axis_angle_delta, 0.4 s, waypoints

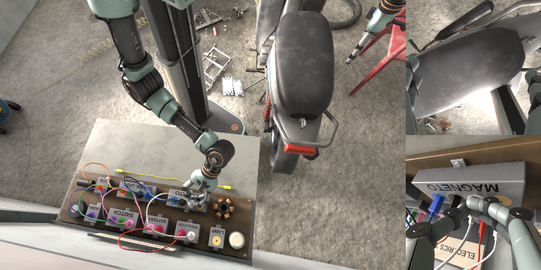R 358 -452 63, -5 -65 -76, 93 24 -27, 2, tips 0 -12 145, 12 0 141, -12 15 147. L 502 326 221, 0 0 -100, 0 -100 0, 126, tips 0 75 145, 12 -74 147, -12 -74 147. Base. Camera 501 -447 844, -32 24 -91, 76 64 -10

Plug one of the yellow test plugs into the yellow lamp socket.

right position: -1.6 2.8 4.0; rotation: 0.30 0.63 0.72 6.6; gripper: 2.9; thumb: 0.0 -1.3 0.0; index: 0.0 2.1 0.5; middle: 0.0 0.9 -0.1
left position: 0.0 0.0 0.0; rotation: -0.17 0.98 0.06 0.1
base: 0.0 0.0 0.0
